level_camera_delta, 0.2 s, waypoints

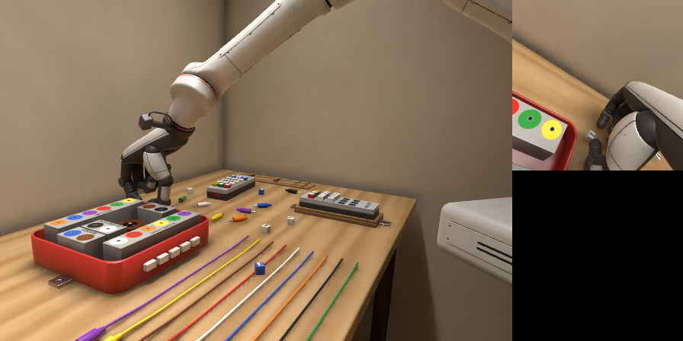R -233 264 794, 0 100 0, -82 0 57, 11, tips 24 43 155, 25 90 157, 9 62 105, -14 57 94, -31 55 85. Base. Camera 281, 1 21 98, 100 -3 0

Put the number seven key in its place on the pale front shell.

R498505498500501500493t500505500i500494500m500500499r500500500l501500500 B500500500
